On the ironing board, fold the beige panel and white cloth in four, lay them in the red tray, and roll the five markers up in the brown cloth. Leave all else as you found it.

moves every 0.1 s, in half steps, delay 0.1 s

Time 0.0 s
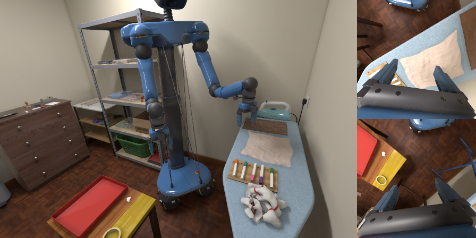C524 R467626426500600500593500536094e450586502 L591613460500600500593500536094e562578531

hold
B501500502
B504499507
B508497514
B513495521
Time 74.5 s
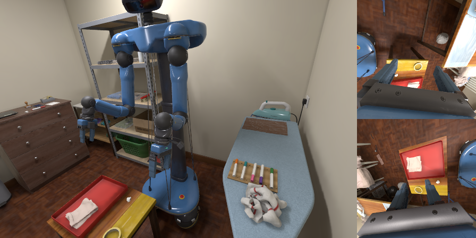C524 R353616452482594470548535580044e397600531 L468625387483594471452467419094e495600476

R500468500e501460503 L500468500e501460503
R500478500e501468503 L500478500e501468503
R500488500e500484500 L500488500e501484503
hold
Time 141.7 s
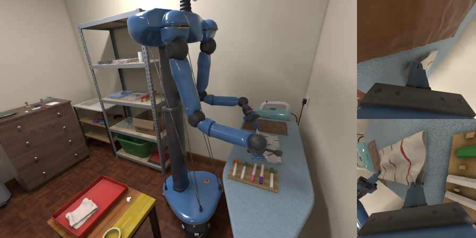C524 R596645428535573559476568430002e517591446 L628644490530571436567437461002e539594562

R497500501499500502500
hold
R500500500
R500500500500500500508 L500500500500500500510
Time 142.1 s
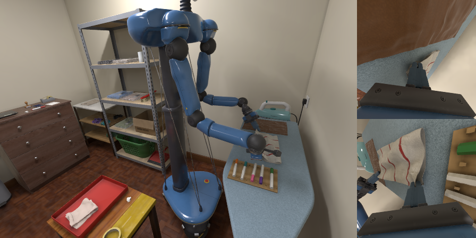C524 R596645428534573559476567430002e516592446 L627645490530571436567437461002e538594562

R500496500 L499498502500500500509
R497492497500500500517 L498494504500500500518
R491480485 L492484514
R486468477500500500505 L485474524502500501525
R487470475502502501500 L492466529506498501500
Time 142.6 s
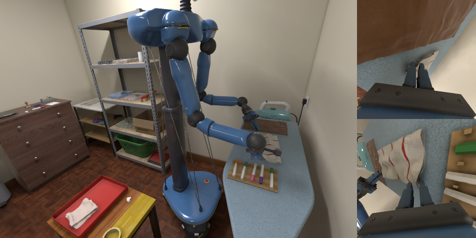C524 R595643427534573559476567430019e516591446 L627643491530571436567437461017e537593563

R490478478 L504464532512496503510
R498486480502502501500 L515466535515494504500
R507492483504502502504 L523468538520492504509
R511494485503504503500 L525472539522490505500
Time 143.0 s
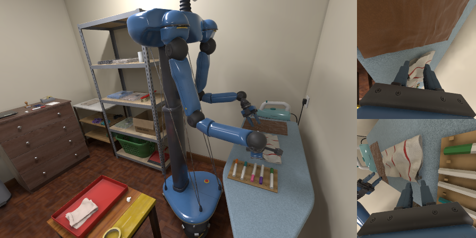C524 R593638422535573559474568431024e516591444 L627636498530576443569441458038e535593563

R511496485503504503500 L526472540522490505506
R510496487504504502500 L526472540522490505500
R507496490 L527472538520492504505
R507496490502502501500 L530476532518494503500
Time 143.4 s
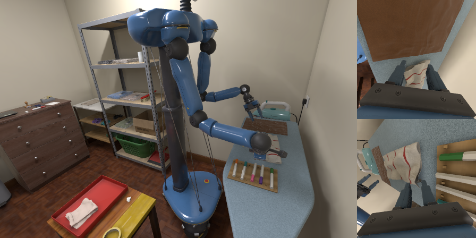C524 R596637419535572560471570434028e519589440 L633629508531586460575452455058e543594559

R507496490 L536476528515494504505
R508498491502502501500 L542478524515494504500
R508498491501504503503 L546478524517494505505
R508498492503504503500 L548480521517494505500
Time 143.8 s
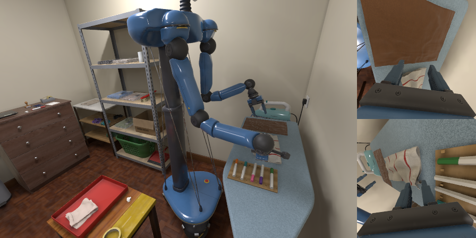C524 R597636416536571561470570436028e521588438 L641624514529592472579461453068e554595555

R507498494 L549482519515494504500
R504498495 L539486515512496503500
R503498497 L527488509509498504500
L514494504506498502500
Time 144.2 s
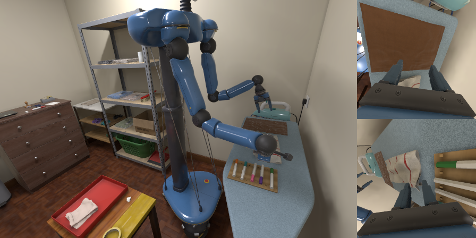C524 R598636415535571561468571437031e522588437 L650620518527595482582468452068e563594552

L504498502501498498503
R500500500502502501500
L498498499500500500500
R498500499500500500500
